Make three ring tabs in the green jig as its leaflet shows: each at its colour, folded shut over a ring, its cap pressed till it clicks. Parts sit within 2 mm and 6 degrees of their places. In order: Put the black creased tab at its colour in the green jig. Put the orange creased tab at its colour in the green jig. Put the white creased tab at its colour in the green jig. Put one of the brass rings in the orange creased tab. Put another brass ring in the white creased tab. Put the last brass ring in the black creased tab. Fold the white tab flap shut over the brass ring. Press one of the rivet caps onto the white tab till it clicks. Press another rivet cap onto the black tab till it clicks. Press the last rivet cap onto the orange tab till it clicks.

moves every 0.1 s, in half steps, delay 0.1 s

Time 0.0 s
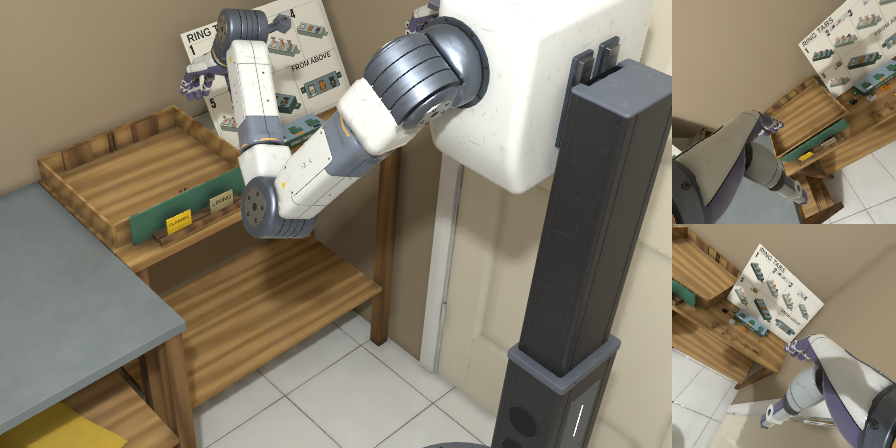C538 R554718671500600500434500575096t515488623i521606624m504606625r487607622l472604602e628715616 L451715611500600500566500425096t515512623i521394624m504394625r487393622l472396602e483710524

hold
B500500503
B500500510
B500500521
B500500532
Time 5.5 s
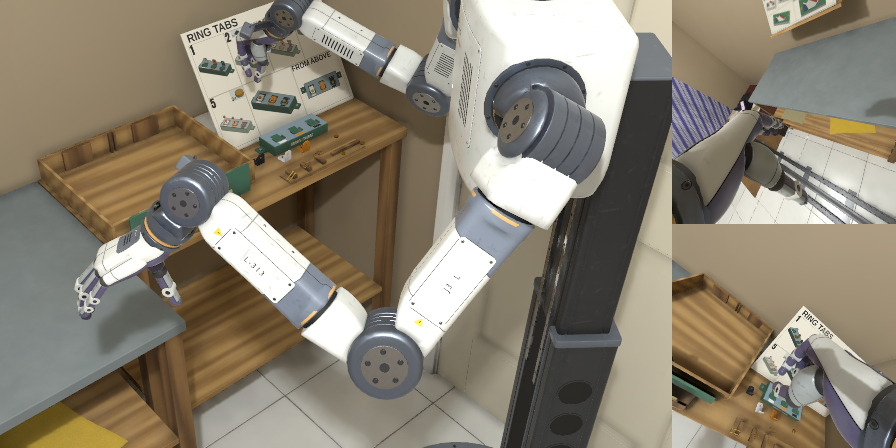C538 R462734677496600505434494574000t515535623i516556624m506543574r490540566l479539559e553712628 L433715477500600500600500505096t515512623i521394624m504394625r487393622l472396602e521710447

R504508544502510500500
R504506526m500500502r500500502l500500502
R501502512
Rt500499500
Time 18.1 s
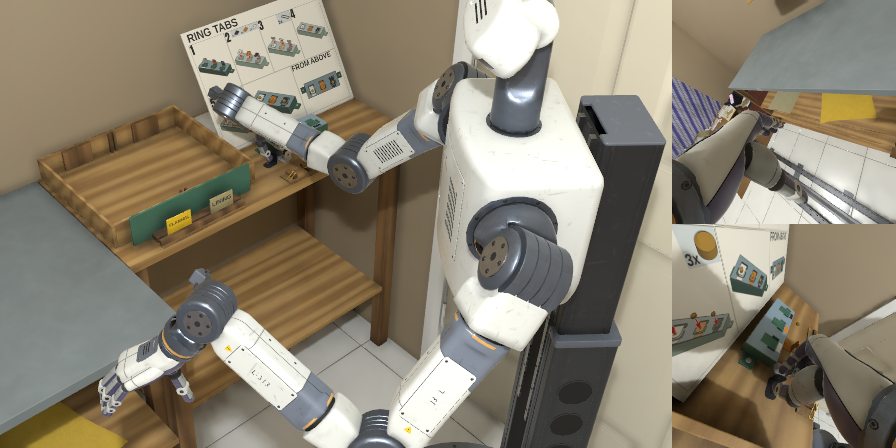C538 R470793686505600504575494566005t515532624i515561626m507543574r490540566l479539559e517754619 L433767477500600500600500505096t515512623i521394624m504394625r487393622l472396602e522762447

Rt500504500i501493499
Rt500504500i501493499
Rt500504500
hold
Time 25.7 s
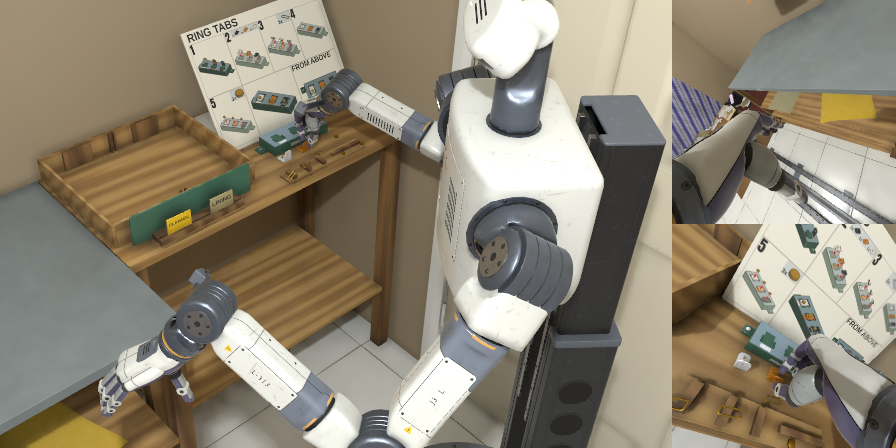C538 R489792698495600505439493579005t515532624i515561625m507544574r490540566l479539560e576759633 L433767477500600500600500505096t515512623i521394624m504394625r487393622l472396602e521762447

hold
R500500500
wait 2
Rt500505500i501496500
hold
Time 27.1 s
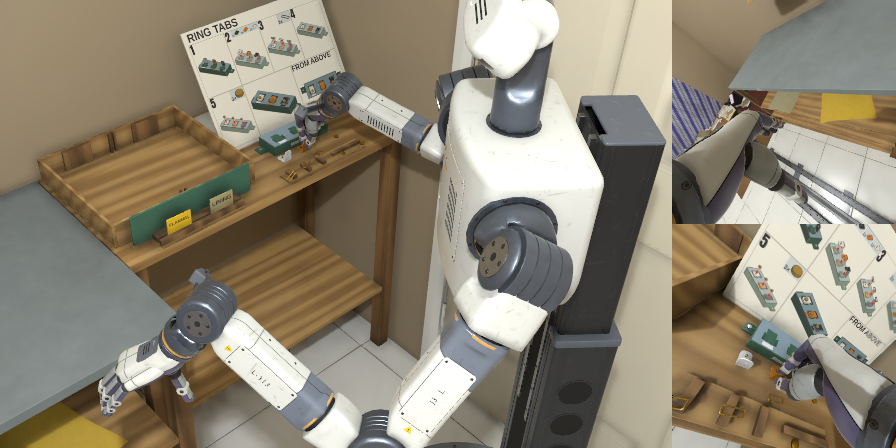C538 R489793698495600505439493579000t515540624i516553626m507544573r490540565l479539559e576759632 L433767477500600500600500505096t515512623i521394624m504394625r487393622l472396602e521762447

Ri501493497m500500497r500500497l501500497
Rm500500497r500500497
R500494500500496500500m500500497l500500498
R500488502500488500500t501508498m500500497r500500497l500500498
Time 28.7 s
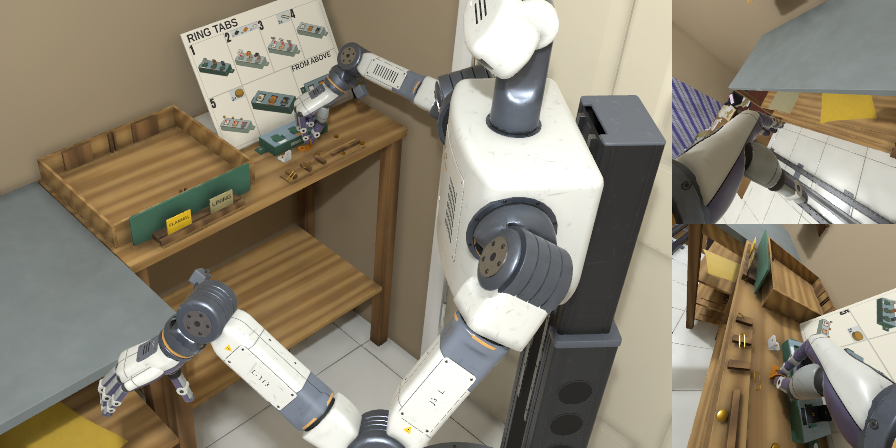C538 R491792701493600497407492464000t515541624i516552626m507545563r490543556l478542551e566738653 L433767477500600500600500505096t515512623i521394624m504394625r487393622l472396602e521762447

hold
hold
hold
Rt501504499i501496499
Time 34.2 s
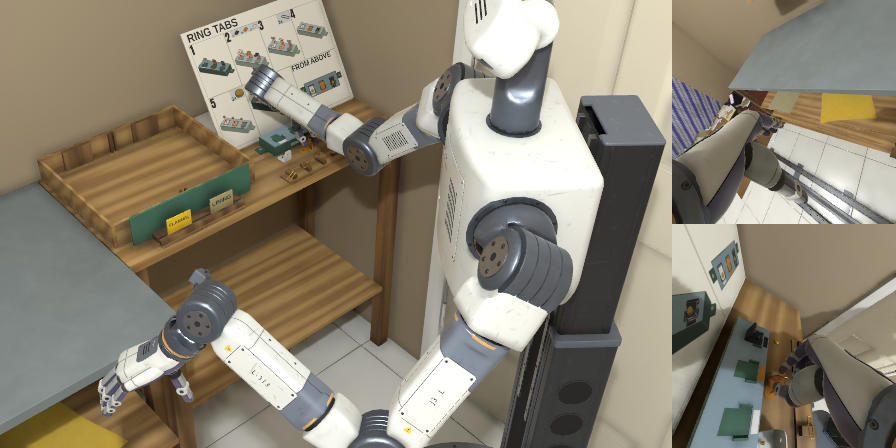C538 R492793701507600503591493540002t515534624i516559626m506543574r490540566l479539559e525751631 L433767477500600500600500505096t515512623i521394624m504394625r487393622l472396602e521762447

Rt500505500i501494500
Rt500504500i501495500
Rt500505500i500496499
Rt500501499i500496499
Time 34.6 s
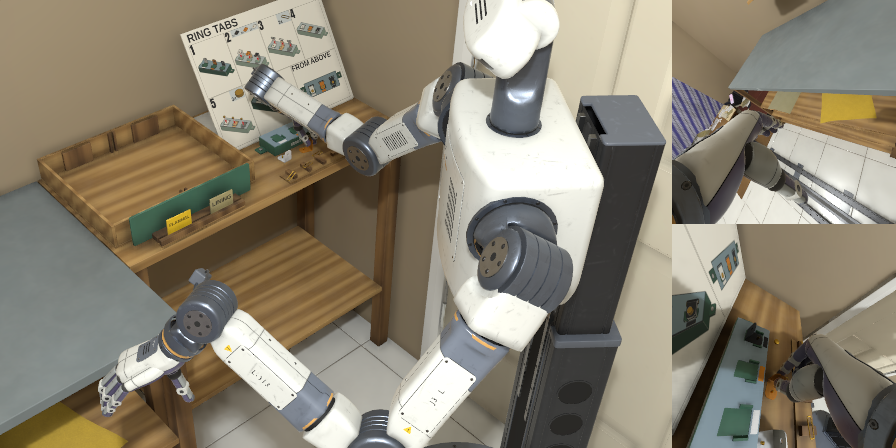C538 R492793701507600503591493540000t515539625i517553626m506543574r490540566l479539559e525751631 L433767477500600500600500505096t515512623i521394624m504394625r487393622l472396602e521762447

Rt501506498i501494498m500500499r500500499l500501499
Rt501510496i501492497m501500497r500500497l500500497
Rl501500497
Ri501492497m500500497r500500497l501500497
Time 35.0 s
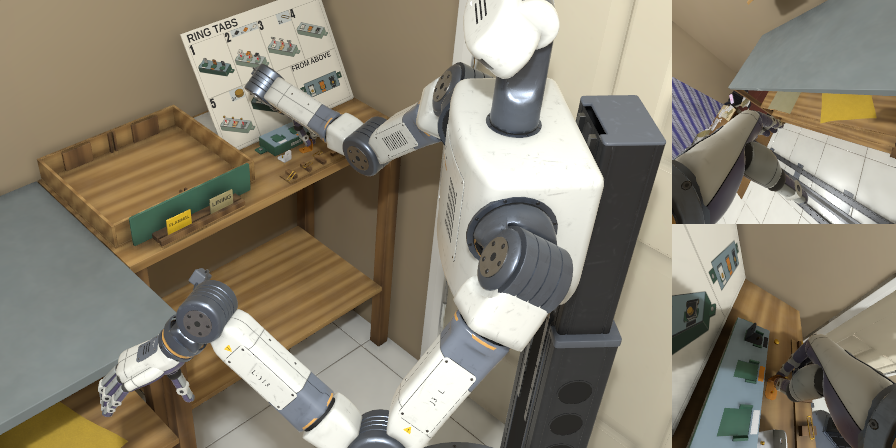C538 R492793701507600503591493540000t515540624i517551625m506543572r490540564l479539557e525751631 L433767477500600500600500505096t515512623i521394624m504394625r487393622l472396602e521762447

R500498500m500500497r500500497l501501497
R500488500500496500500m500500497
R498476500502490500500m500500497r500500497l500500498
R498468500504470500500m500500497r500501497l500500498
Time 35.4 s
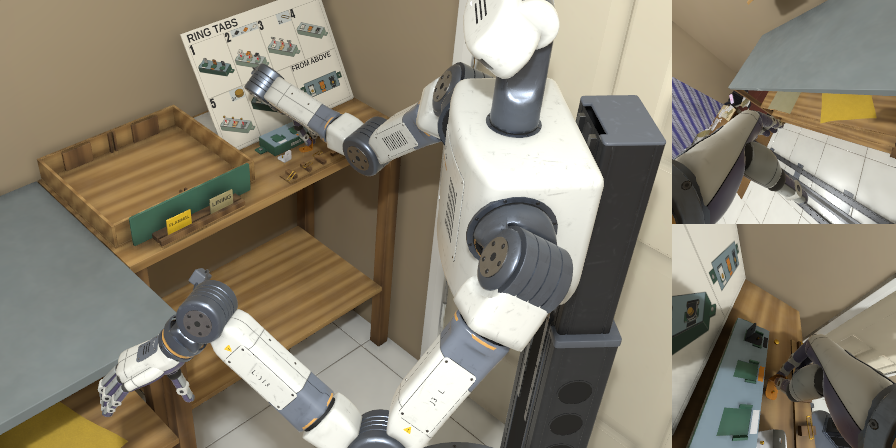C538 R492792701506600503591493542000t515540624i517551625m506543568r490540561l479540554e526752631 L433767477500600500600500505096t515512623i521394624m504394625r487393622l472396602e521762447

R498466502504450500500e558528502
R495466507506432499500m500500497r500501498l500501498e579532507
R491468511508422499500e586526512
R485476515508416499500m500501498r500501498e589520512
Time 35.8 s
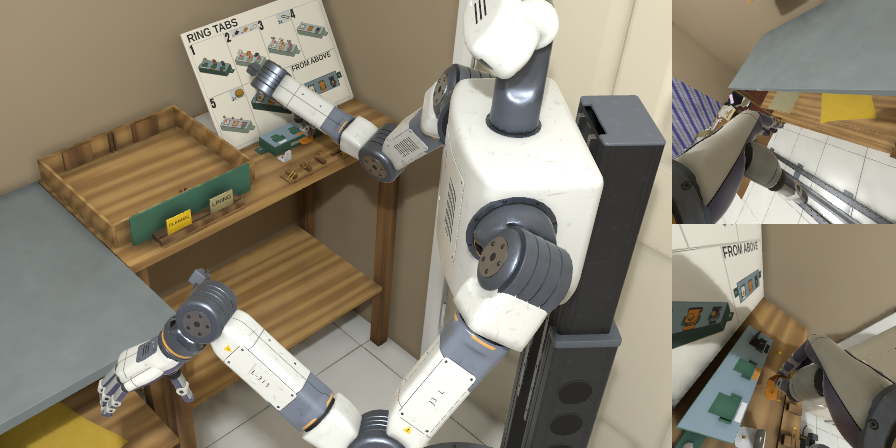C538 R491785702505599509569490571000t515540624i517551625m506543565r490541558l479540552e539757632 L433767477500600500600500505096t515512623i521394624m504394625r487393622l472396602e521762447

R482482520508414499500e590510514
R480490522508414501500m500501499r499501499l500501499e590502516
R480494524508414501500e588494518
R480498526508414501500e584486522
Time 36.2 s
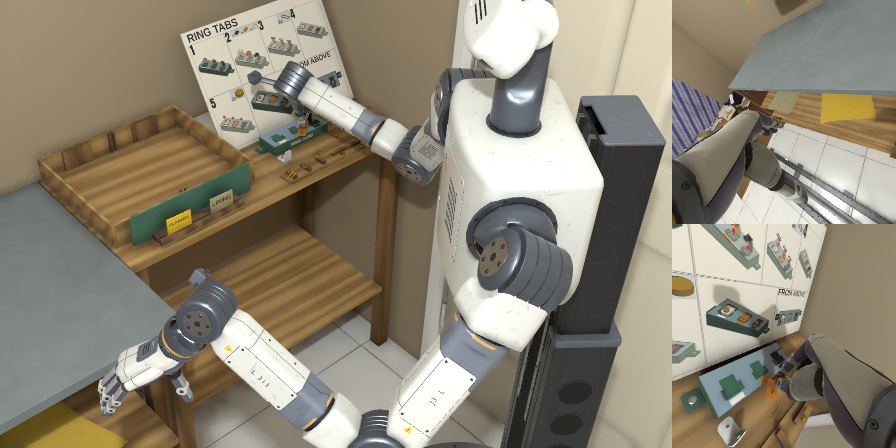C538 R487782706498599515516485598000t515540624i517551625m506544563r490542556l478541551e557758636 L433767477500600500600500505096t515512623i521394624m504394625r487393622l472396602e521762447

R479500528508416501500e577476527
R477504530508422503500e563468530
R479506530506432503500
R484510524504452502500
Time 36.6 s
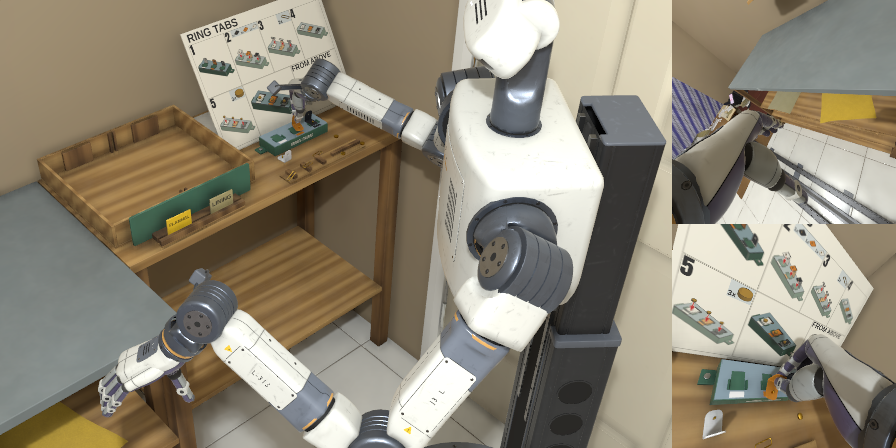C538 R482782711489598517462480590000t515540624i517551625m506545563r490542556l478541551e570752642 L433767477500600500600500505096t515512623i521394624m504394625r487393622l472396602e521762447

R489512515502472502500
R495510509
hold
R500502502500500502500
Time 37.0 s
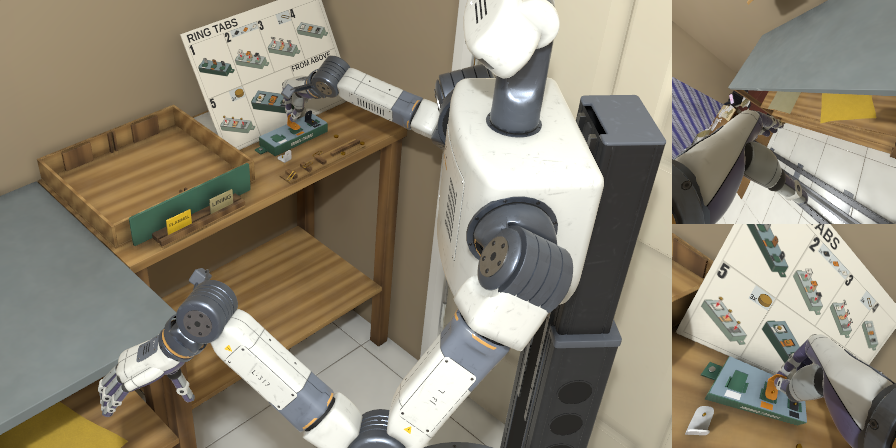C538 R479784714485598516446479581000t515540624i517551625m506545563r490542556l478541551e571750644 L433767477500600500600500505096t515512623i521394624m504394625r487393622l472396602e522762447

hold
hold
hold
R500506500504502500500
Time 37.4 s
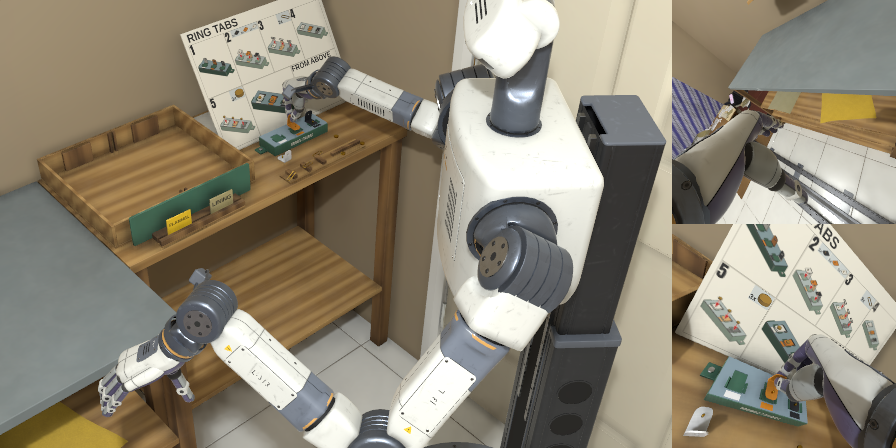C538 R479784714485597516446478581000t515540624i517551625m506545563r490542556l478541551e571750643 L433767477500600500600500505096t515512623i521394624m504394625r487393622l472396602e522762447

R500512498506502501500
R500512498506502501500
R500508500502502500500
R500506500498500498500
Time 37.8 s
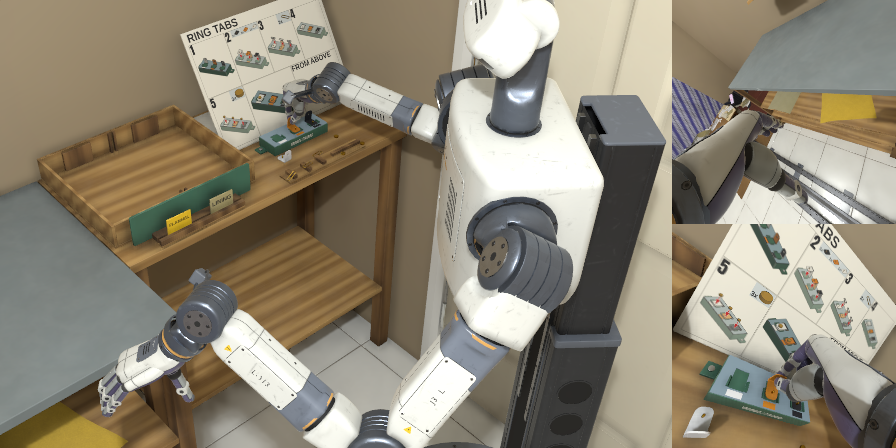C538 R479786714485597520447475581000t515540624i517551625m506545563r490542556l478541551e571752642 L433767477500600500600500505096t515512623i521394624m504394625r487393622l472396602e521762447

R500504500496500496500
R500504500493500493500
R498504502491500491500
hold
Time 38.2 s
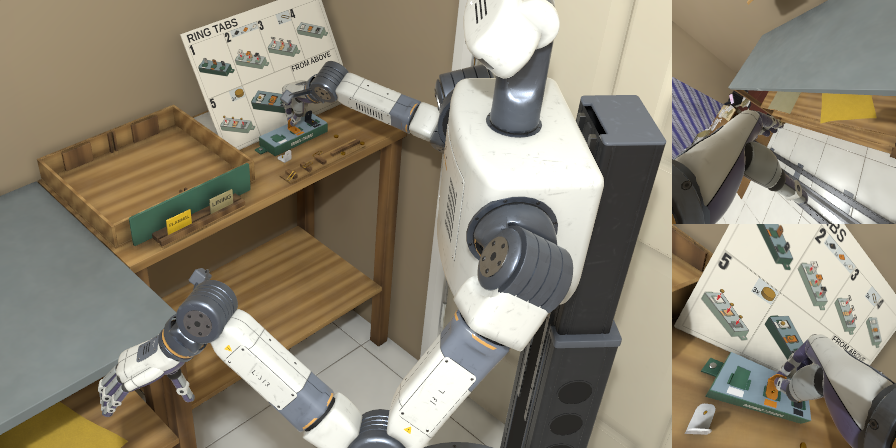C538 R480787714489598515446481582000t515540624i517551625m506545563r490542556l478541551e570750644 L433767477500600500600500505096t515512623i521394624m504394625r487393622l472396602e521762447

hold
hold
hold
hold
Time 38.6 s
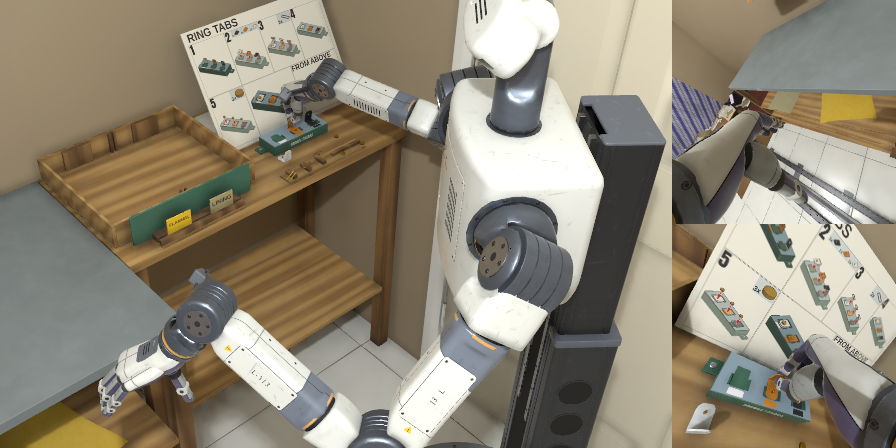C538 R479787714489598514446482582000t515540624i517551625m506545563r490542556l478541551e569749644 L433767477500600500600500505096t515512623i521394624m504394625r487393622l472396602e521762447

Rt501504499i501496499
Rt500499500i500499500
Rt500498500i500502500
Rt500496500i499505500
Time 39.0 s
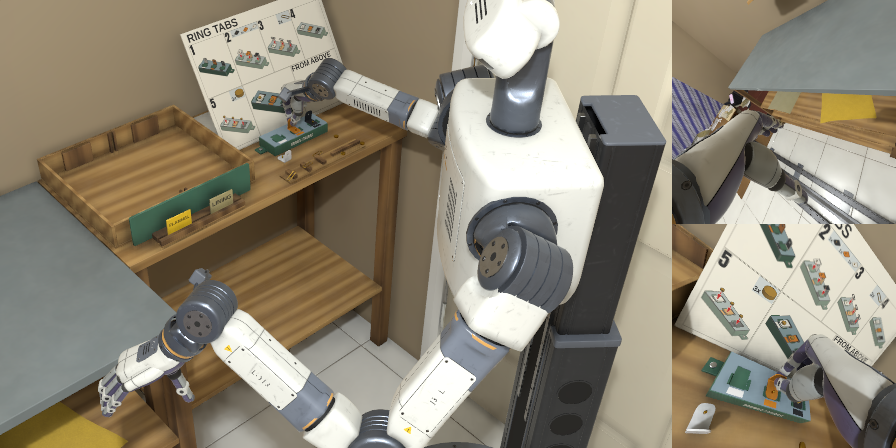C538 R479787714489598514446482582000t515538624i517552626m506545563r490542556l478541551e569749644 L433767477500600500600500505096t515512623i521394624m504394625r487393622l472396602e522762447

Rt500493500i498513501m500499503r500499502l500499501
Rt501492500i498516500m500500506r501497503l501498505
Rt500495500i498513500m500499507r500499506l500499504
Rt500499500i499505499m500500506l500499503
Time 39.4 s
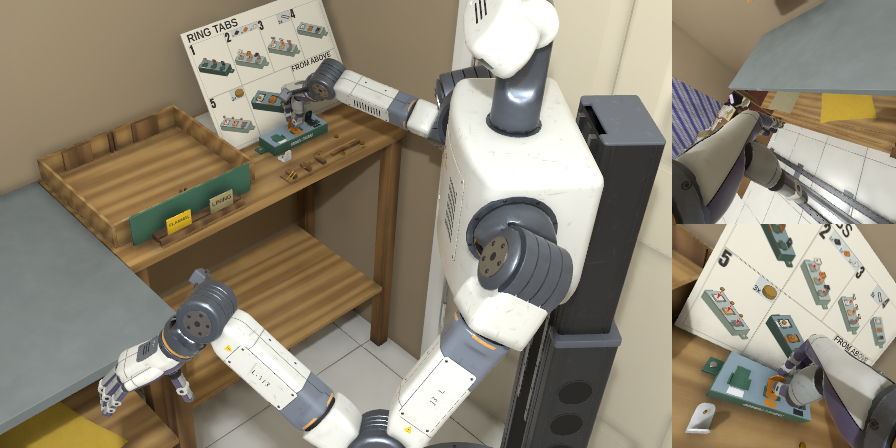C538 R480787714490598514446482582008t515531624i515563626m506544569r490540560l478540554e569749644 L433767477500600500600500505096t515512623i521394624m504394625r487393622l472396602e521762447

Rt500501500i500498499m500500505r500499503l500499504
Rm500500502r500500502l501499504
R500490498m500500502r500500502l501500504
R499472494r500500502
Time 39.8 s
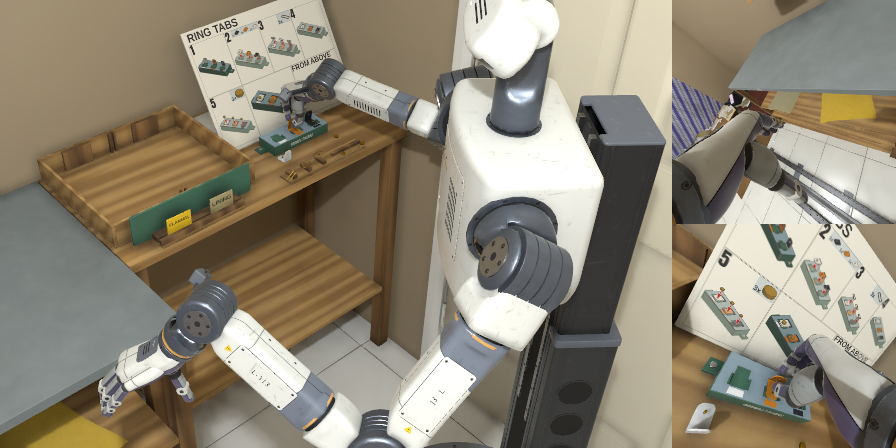C538 R479787714490598514446482582006t515532624i515562626m507544573r490540564l479539559e569749644 L433767477500600500600500505096t515512623i521394624m504394625r487393622l472396602e521762447

R497464472498498498500r500500502
R496468438496492496500r500500502
R493484410493486493500
R495496400491484491500e524504494
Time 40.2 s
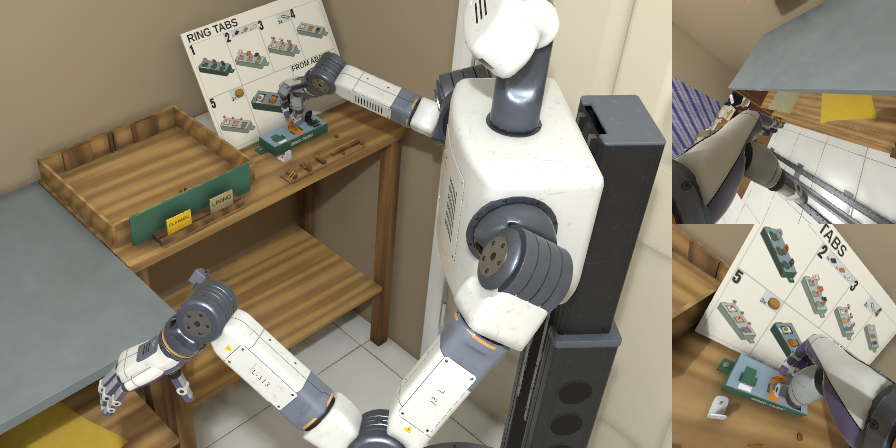C538 R479781703491599512442485580006t515532624i515562626m507544574r490540566l479539560e572750643 L433767477500600500600500505096t515512623i521394624m504394625r487393622l472396602e521762447

R493510410489484491500
R496526432491488495500
R496534458494492497500
R498534480498494498500
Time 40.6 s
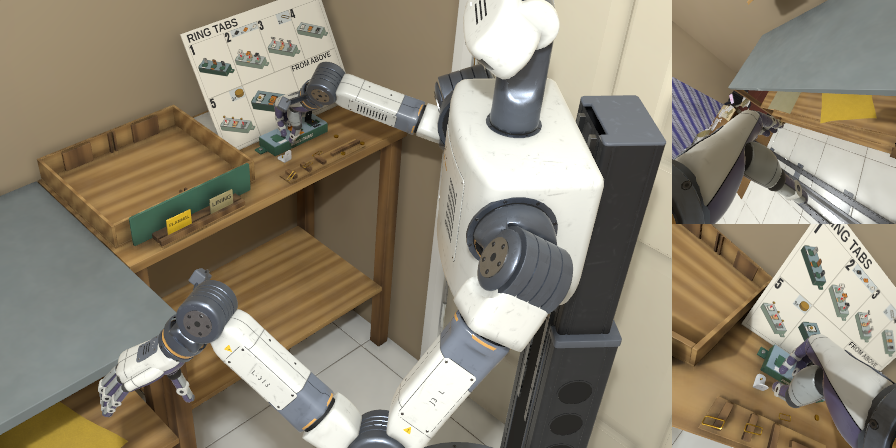C538 R478785688495600506435492575006t515532624i515562626m507544574r490540566l479539560e575752641 L433767477500600500600500505096t515512623i521394624m504394625r487393622l472396602e521762447

R499524494
hold
hold
hold
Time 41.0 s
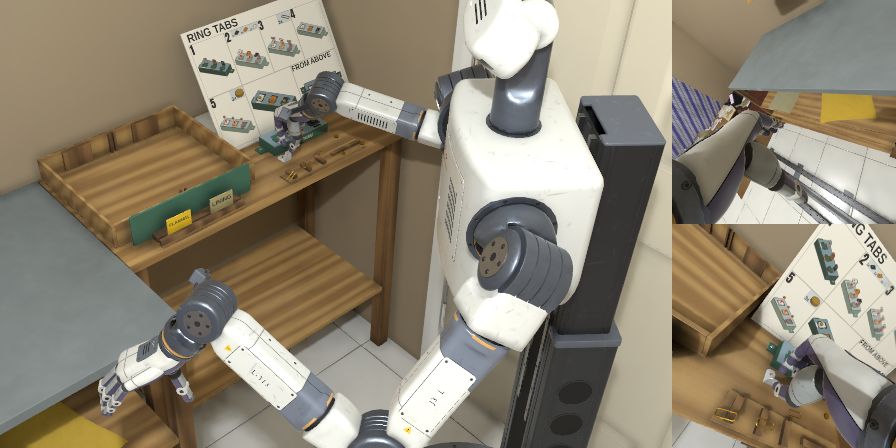C538 R478788687495600506433493574006t515532624i515562626m507544574r490540566l479539560e575752641 L433767477500600500600500505096t515512623i521394624m504394625r487393622l472396602e521762447

R500512502
R500526500
R500530500498500498500
R500524500
R500512500500500500500
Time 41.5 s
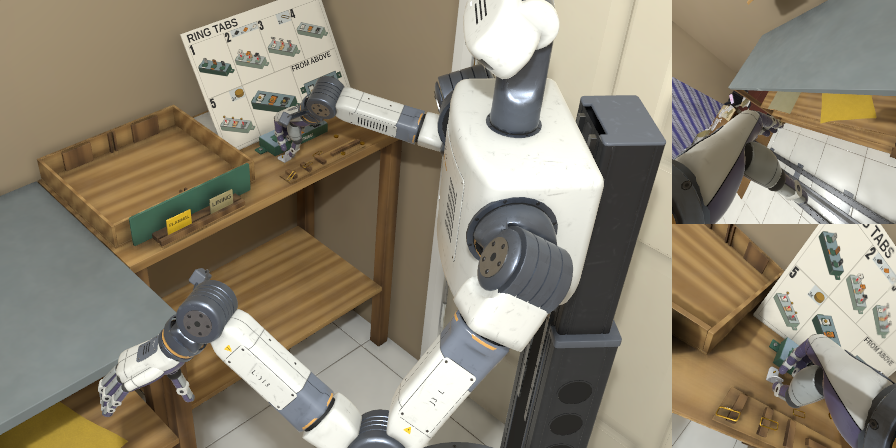C538 R478792687496600505433494574006t515532624i515562626m507544574r490540566l479539560e575753640 L433767477500600500600500505096t515512623i521394624m504394625r487393622l472396602e521762447

hold
hold
hold
Rt500504500i501495500
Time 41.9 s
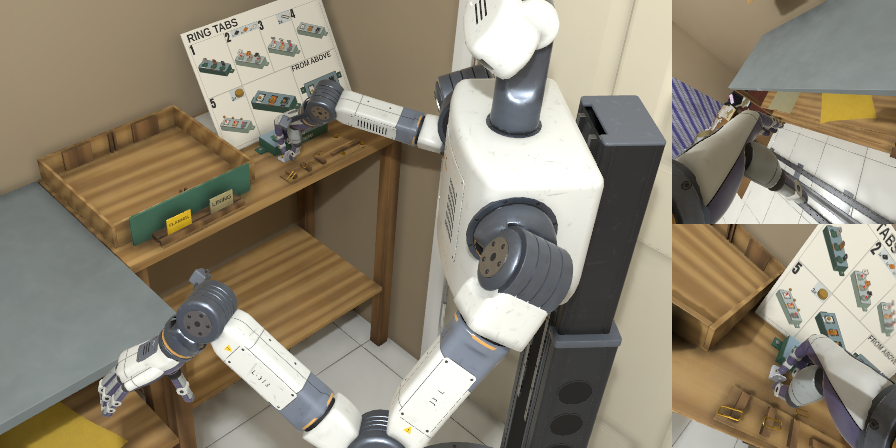C538 R478793687496600505433493574006t515532624i515562626m507544574r490540566l479539560e575754639 L433767477500600500600500505096t515512623i521394624m504394625r487393622l472396602e521762447

hold
Rt500504500i501494500
Rt500504500i501494500
Rt500504500
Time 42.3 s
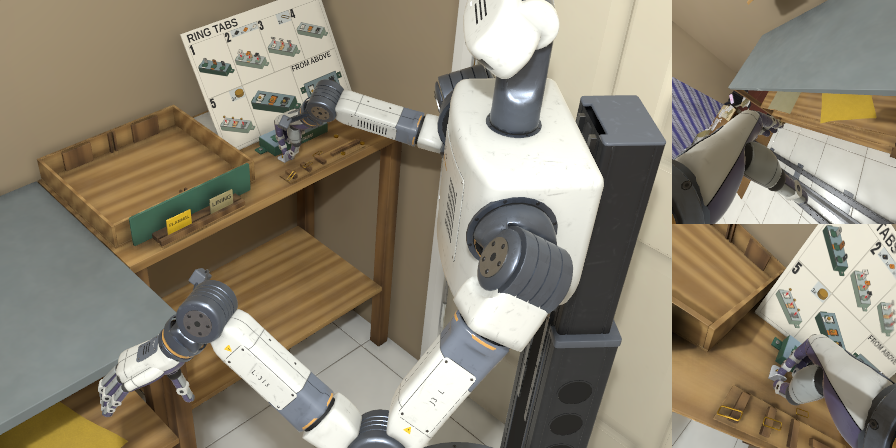C538 R478793687496600505433493574000t515536624i516555626m507544574r490540566l479539560e575754639 L433767477500600500600500505096t515512623i521394624m504394625r487393622l472396602e521762447

Rt500504500i501495499
Rt500504500i500497499
Rt500501500
Rt500505498i500494498m500500499r500500499l500500499
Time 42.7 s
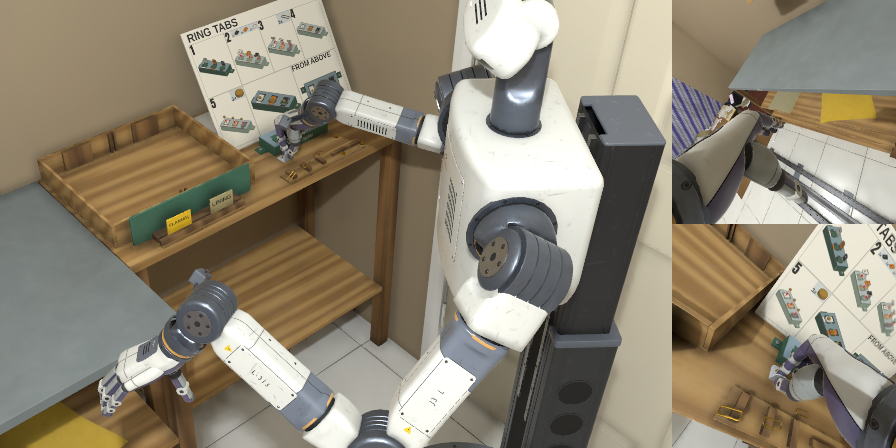C538 R478793687496600505433493574000t515539625i517553626m507544574r490540566l479539560e575754639 L433767477500600500600500505096t515512623i521394624m504394625r487393622l472396602e521762447

Rt501508497i502491497m500500497r500500497l500500497
Rl501500497
Rm500500497r500500497
R500494502500494500500m500500497r500500497l501501497
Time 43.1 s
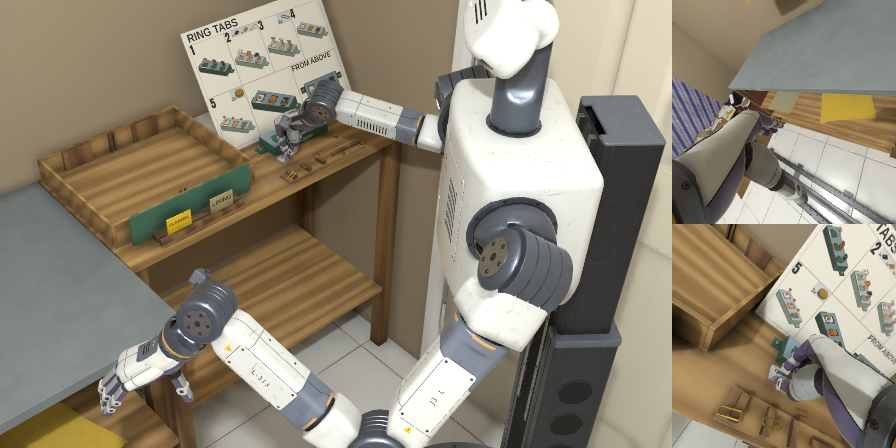C538 R478793687496600505433493574000t515540624i518551625m507544571r490540563l479539557e575754639 L433767477500600500600500505096t515512623i521394624m504394625r487393622l472396602e521762447

R500488504500484500500i500492497m500500497
R501488506500462500500m500500497r500500497
R503494506498442500500m500500497r500500497l500500498
R503498508498426500500
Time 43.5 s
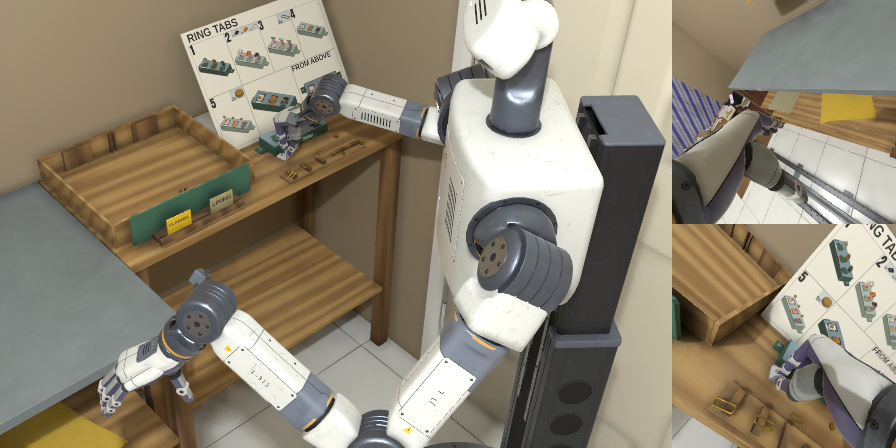C538 R478791688495600504418494556000t515540624i517551625m507544567r490540560l479540554e579747644 L433767477500600500600500505096t515512623i521394624m504394625r487393622l472396602e521762447

R503498508498418500500m500500497r500501497l500500498
R501498510500416502500
R499498510500418502500
R499500510498416502500m500501498r500501499l500501499
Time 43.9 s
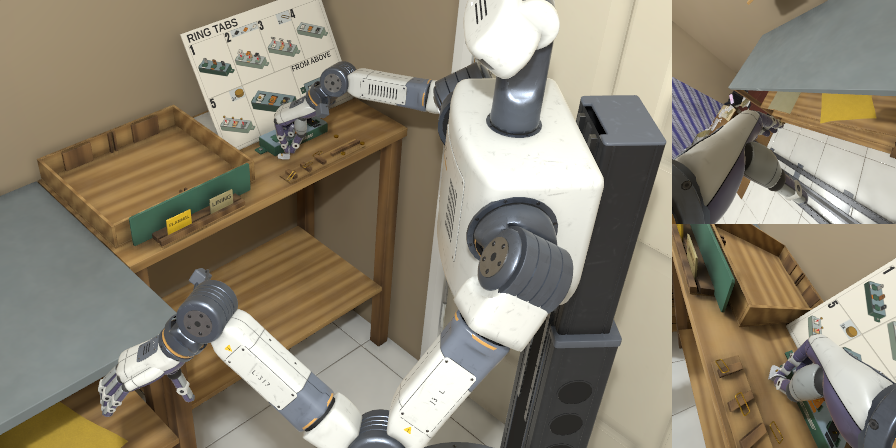C538 R479791690494600500400494504000t515540624i517551625m507544564r490541557l479540552e577736653 L433767477500600500600500505096t515512623i521394624m504394625r487393622l472396602e521762447

R499502508498412502500
R499502508498416502500
R501504506500424502500r499502499l500501499
R501506506500442502500
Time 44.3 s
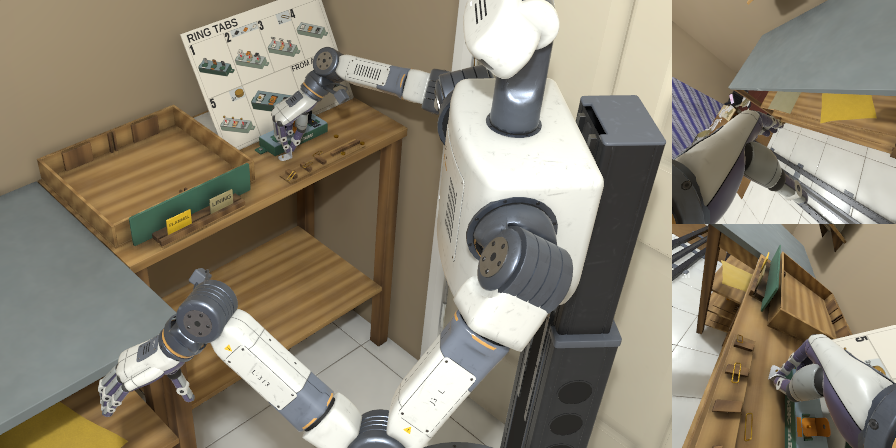C538 R479792691494600496414493449000t515540624i517551625m507545563r490542556l478541551e560733656 L433767477500600500600500505096t515512623i521394624m504394625r487393622l472396602e521762447

R500508504500464500500
R500508502500484500500
hold
hold
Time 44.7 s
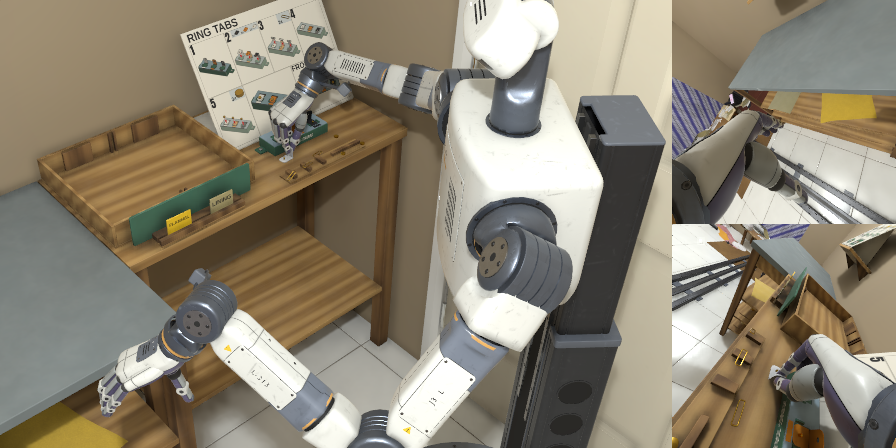C538 R479793692494600495424492435000t515540624i517551625m507545563r490543556l478542551e553732656 L433767477500600500600500505096t515512623i521394624m504394625r487393622l472396602e521762447

R500500500500500498500
hold
R500500500
Rt501505498i501495498
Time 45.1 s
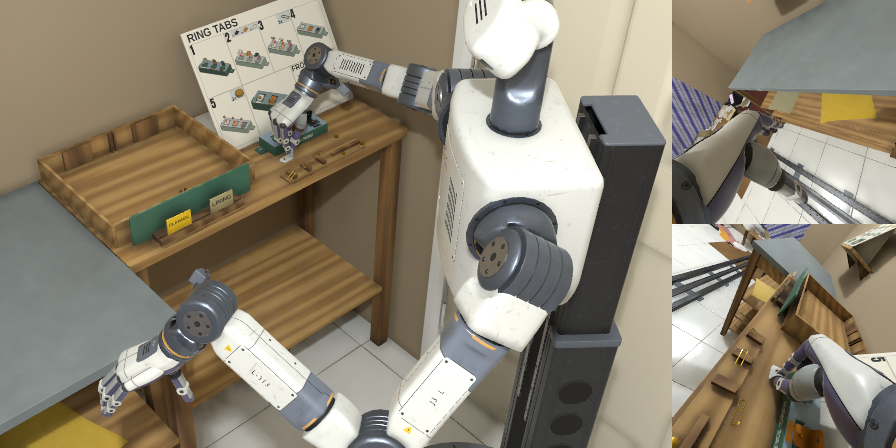C538 R479793692495600495424493435000t515540624i517551625m507545563r490543556l478542551e552732656 L433767477500600500600500505096t515512623i521394624m504394625r487393622l472396602e521762447

Rt500501500i500499500
Rt500498500i500502500
Rt500496500i500503500
R500500500t500493500i499510500m500500501r500500501l500500501
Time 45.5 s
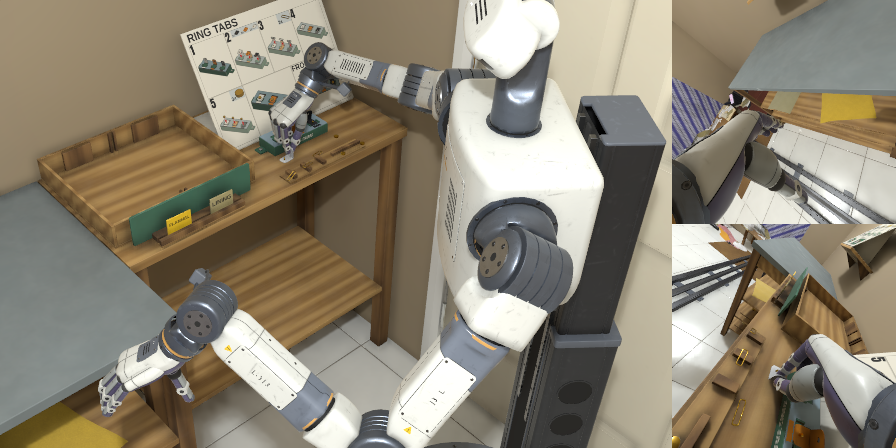C538 R479793692495600495424493435000t515538624i517553625m507545563r490543556l478542551e552732656 L433767477500600500600500505096t515512623i521394624m504394625r487393622l472396602e521762447

Rt500493500i499510500m500499505r500498504l500498504
Rt500496500i499507500m500499504r500499504l500499503
Rt500499500m500499507r500498506l501499504
R500494500m500500504r500499505
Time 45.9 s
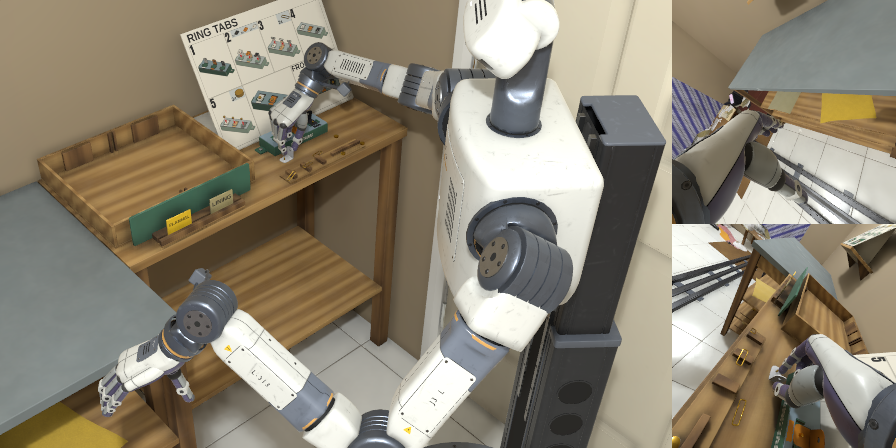C538 R479793691495600495424493435006t515532624i516562625m507544568r490541560l478541554e552732656 L433767477500600500600500505096t515512623i521394624m504394625r487393622l472396602e521762447

R500480500m500501504r500500504l501498504
R500470500500508500500m499501503r500500502
R500476500500526500500r500500502l500499503
R502490498500546500500m500500502
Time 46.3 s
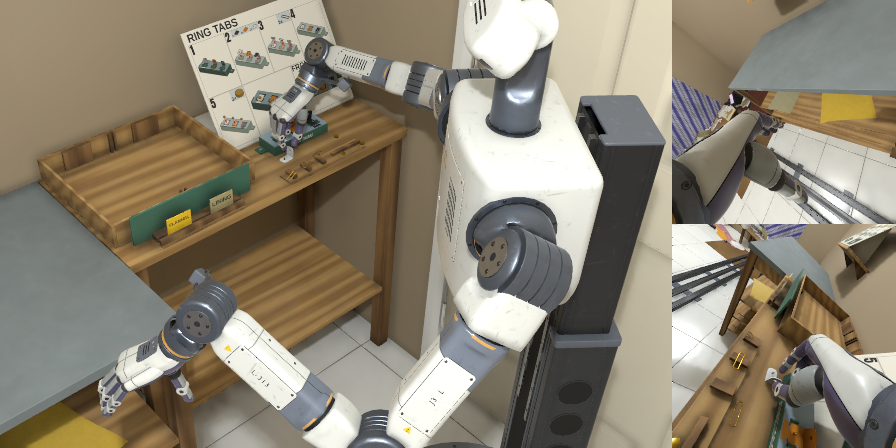C538 R479789692495600495419493441006t515532624i516562625m506544572r490540565l478539558e557731657 L433767477500600500600500505096t515512623i521394624m504394625r487393622l472396602e521762447

R502498498500564500500
R502496500500576500500m500500501r500500501
R500496500500582502500m500499501
R500496500500584502500
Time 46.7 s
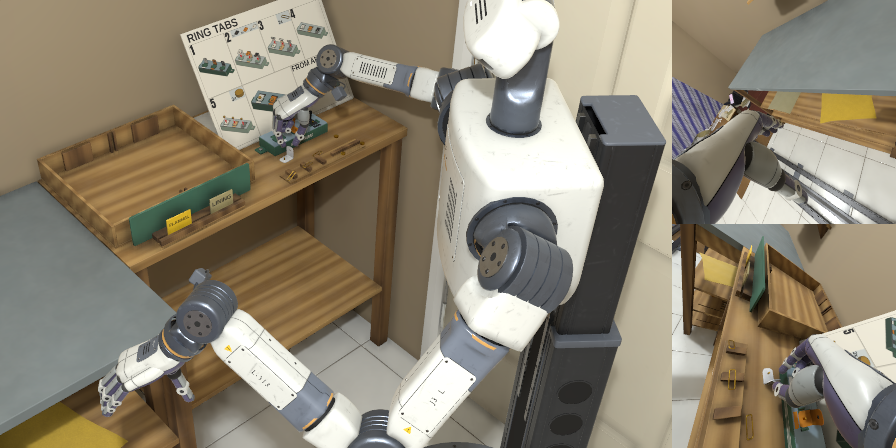C538 R479788692494600499401493487006t515532624i516562625m506544574r490540566l478539559e573734655 L433767477500600500600500505096t515512623i521394624m504394625r487393622l472396602e521762447

R500496498500584500500e548526473
R500496498500584500500e527542467
R498498498500586500500
R498498498500586500500
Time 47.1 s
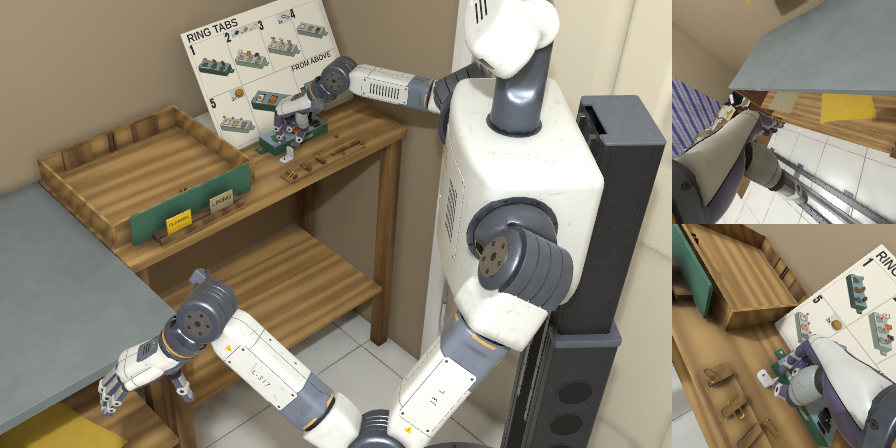C538 R479788691494600502410493544006t515532624i516562625m506543574r490540566l478539559e580740649 L433767477500600500600500505096t515512623i521394624m504394625r487393622l472396602e521762447

R498498500500586500500
R498500500500586500500
R498498500500586498500
R498500498500586498500
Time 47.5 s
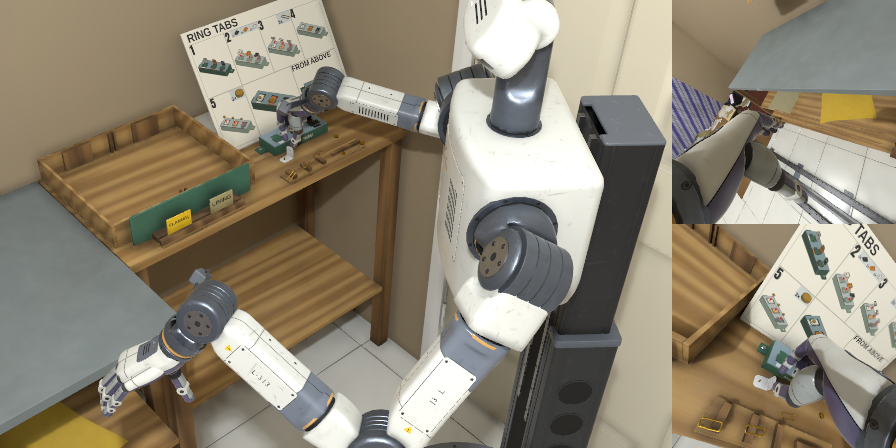C538 R479787692495600505450493586006t515532624i516562625m506543574r490540566l478539559e573751643 L433767477500600500600500505096t515512623i521394624m504394625r487393622l472396602e521762447

R498498498500586498500
R500500498500586496500
R500500500500586496500
R500500498498586496500
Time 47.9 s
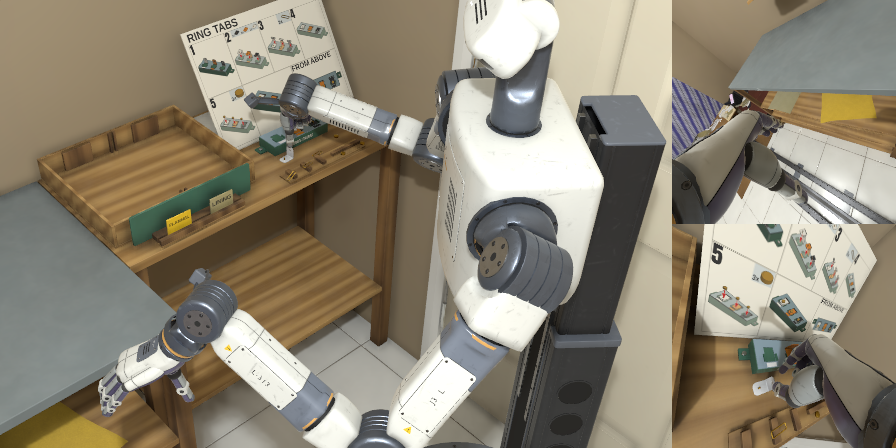C538 R479786692499600507507493600006t515532624i516562625m506543574r490540566l478539559e556757637 L433767477500600500600500505096t515512623i521394624m504394625r487393622l472396602e521762447

R500500498498586498500
R500502498498584498500
R500504498498578496500
R500504496498566496500
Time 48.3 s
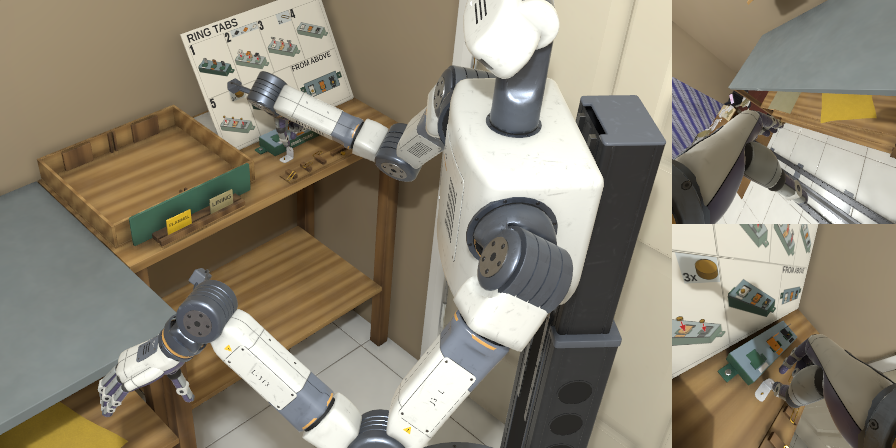C538 R479786692503600506560494580006t515532624i516562625m506543574r490540566l478539559e536756633 L433767477500600500600500505096t515512623i521394624m504394625r487393622l472396602e521762447

R500506496500544498500
R502508498500524498500
hold
hold
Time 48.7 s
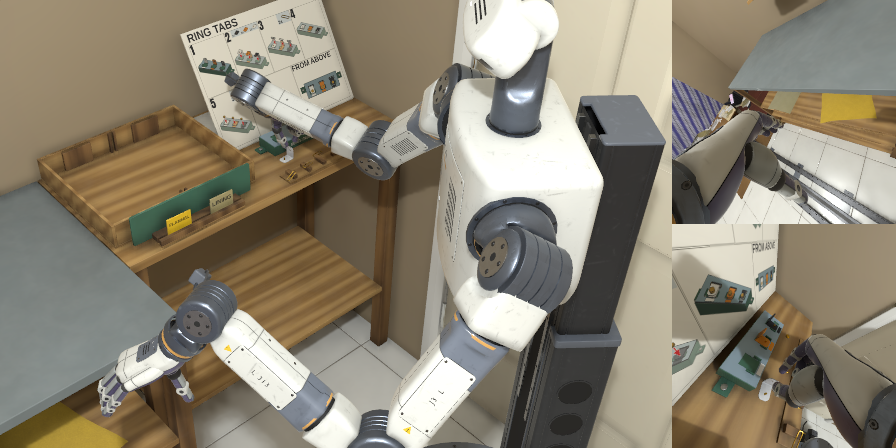C538 R480788691505600505575493565006t515532624i516562625m506543574r490540566l478539559e529754631 L433767477500600500600500505096t515512623i521394624m504394625r487393622l472396602e521762447

R500500500500500500500
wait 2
R500514500500502500500
R498526500500504500500
R498530500
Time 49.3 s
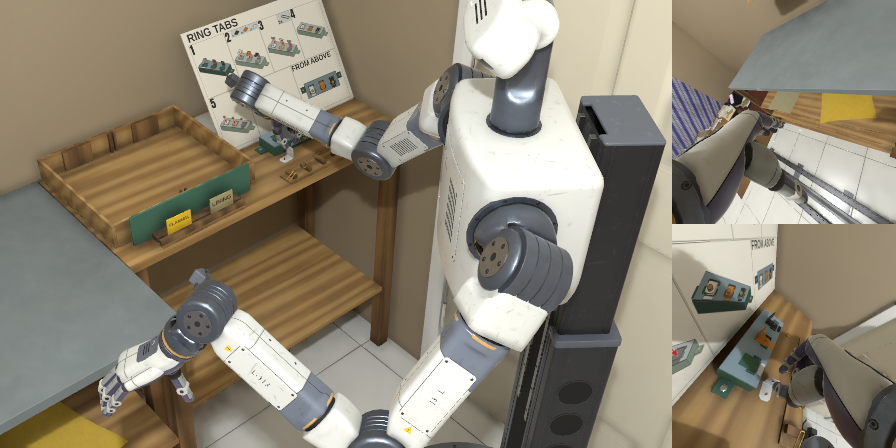C538 R480790691505600505576493564006t515532624i516562625m506543574r490540566l478539559e529754630 L433767477500600500600500505096t515512623i521394624m504394625r487393622l472396602e521762447

R500522500
R500514500
hold
R500500500
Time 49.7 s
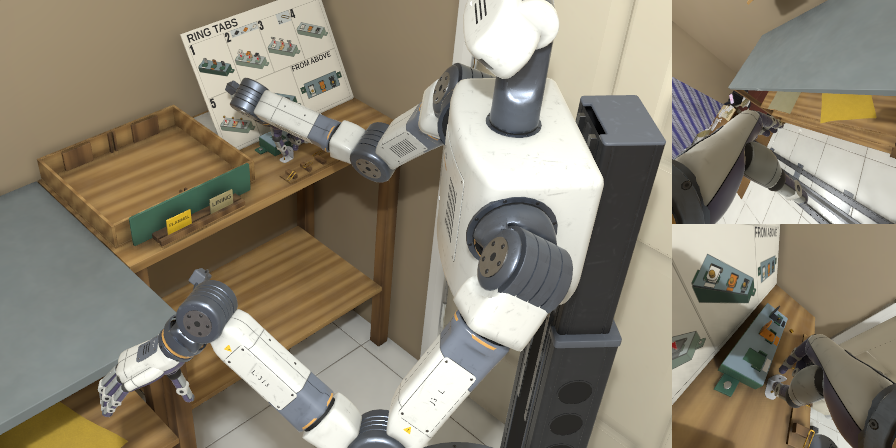C538 R479793691505600505577493564006t515532624i516562625m506543574r490540566l478539559e528754630 L433767477500600500600500505096t515512623i521394624m504394625r487393622l472396602e521762447

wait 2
Rt500505500i500495500
hold
Ri500495500
Rt500504500i501495500
